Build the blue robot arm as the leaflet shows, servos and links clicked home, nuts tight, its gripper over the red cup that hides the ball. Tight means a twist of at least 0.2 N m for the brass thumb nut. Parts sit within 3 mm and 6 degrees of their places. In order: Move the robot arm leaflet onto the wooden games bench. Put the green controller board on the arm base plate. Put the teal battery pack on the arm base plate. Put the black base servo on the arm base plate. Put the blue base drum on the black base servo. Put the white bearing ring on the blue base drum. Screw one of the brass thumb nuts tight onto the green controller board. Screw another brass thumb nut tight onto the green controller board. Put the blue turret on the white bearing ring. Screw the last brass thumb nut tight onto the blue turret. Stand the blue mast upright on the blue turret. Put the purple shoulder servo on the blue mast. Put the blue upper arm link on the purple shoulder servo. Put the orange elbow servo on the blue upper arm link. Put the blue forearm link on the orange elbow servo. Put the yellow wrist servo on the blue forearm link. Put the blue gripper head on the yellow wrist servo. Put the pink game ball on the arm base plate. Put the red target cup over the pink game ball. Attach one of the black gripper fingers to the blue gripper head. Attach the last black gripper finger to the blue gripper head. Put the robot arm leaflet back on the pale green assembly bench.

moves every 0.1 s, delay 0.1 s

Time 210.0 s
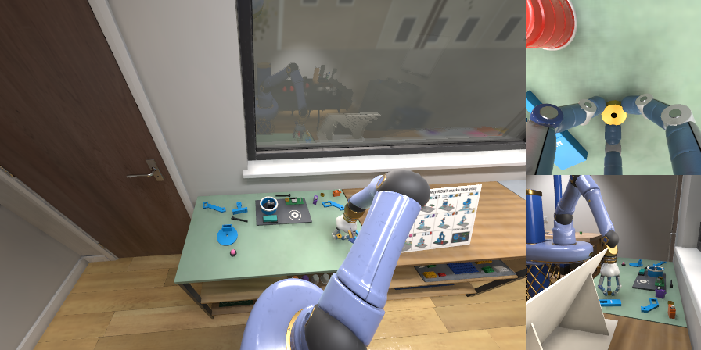C541 R596702365499600499419500559020t500482646i516509646m484509646e579574321

Rt500507497i490494495
Rm510495496
R500493501
R499480502500499500500
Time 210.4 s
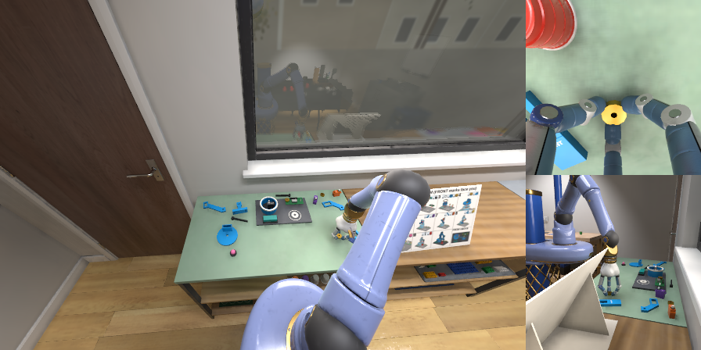C541 R596702365499600499419500559020t500482646i516509646m484509646e579574321

R492474511500497500500
R480475526500493500500
R470482539500489500500
R466487546500487500500
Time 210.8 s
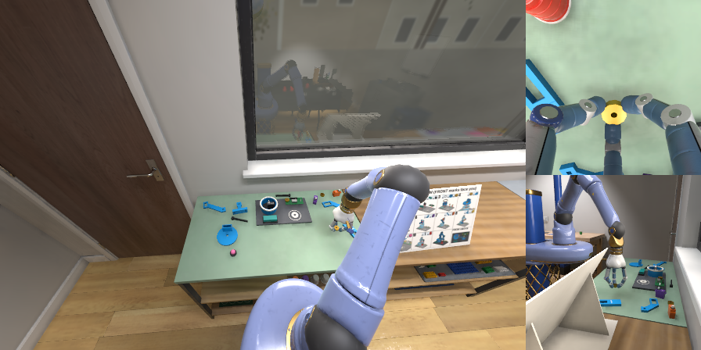C541 R590692373500600500415500552020t500482646i516509646m484509646e575570320

R465490548500485500500
R463492550500484500500
R463492549500484500500
R466493547501484500500
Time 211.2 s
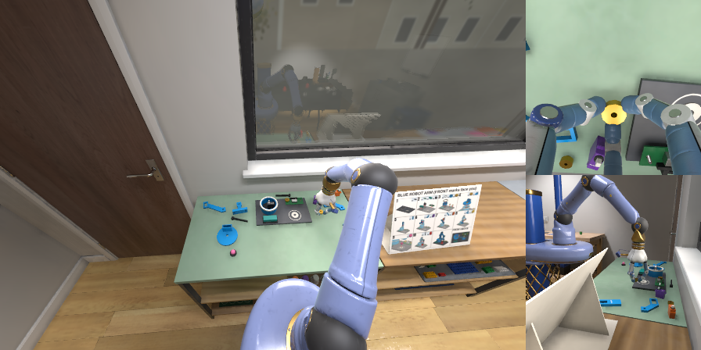C541 R574688394500600498405500532020t500482646i516509646m484509646e567575329

R467494544501486500500
R471496539501489500500
R475499534501491500500
R480503528501494500500
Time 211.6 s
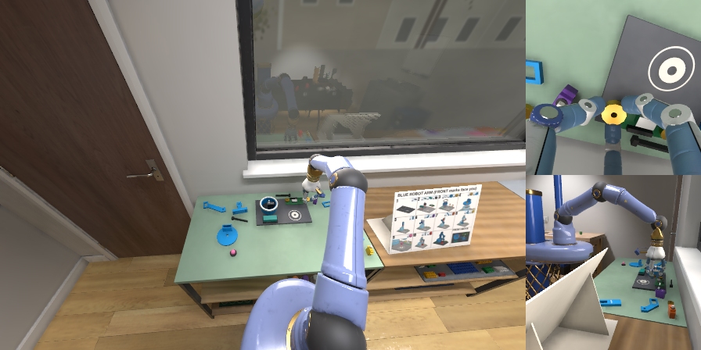C541 R559686414500600498401500511020t500482646i516509646m484509646e557591340

R486507519501496500500
R494512509
R499512502
hold
